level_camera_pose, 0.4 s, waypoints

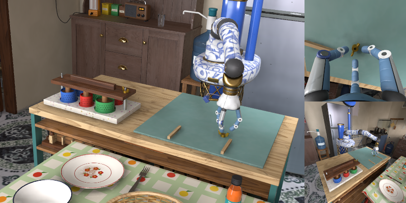R 335 646 1363, -1 100 0, 56 0 83, 38, tips 0 -27 146, 23 13 147, -23 13 147. Base. Camera 698, 2 38 93, 100 -6 0
R584662591499600500556500583038t500500500i500500500m500500500 B500500500

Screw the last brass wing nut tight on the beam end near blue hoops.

R584669591500600501555499583038
